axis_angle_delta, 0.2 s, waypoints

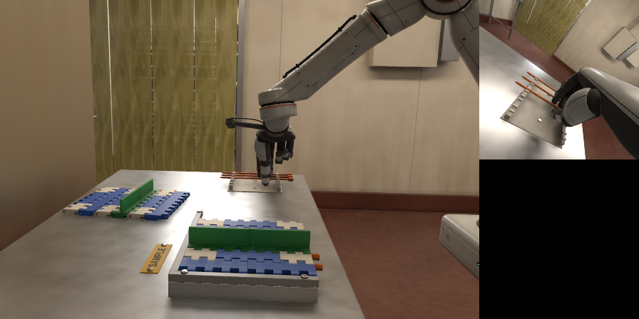R 587 -345 30, -1 -24 -97, 0 -97 24, 11, tips 21 51 177, 34 83 178, 9 82 178, -14 57 94, -30 56 85. Base. Camera 612 892 315, 4 -98 -19, -100 -4 2

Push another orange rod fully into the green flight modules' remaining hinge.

position: 0.0 -0.1 0.0; gripper: 0.4; thumb: 0.0 0.5 -0.1; index: -0.1 -0.2 -0.1; middle: -0.1 -0.2 -0.1; ring: 0.0 0.0 0.0; little: 0.0 0.0 0.0
base: 0.0 0.0 0.0
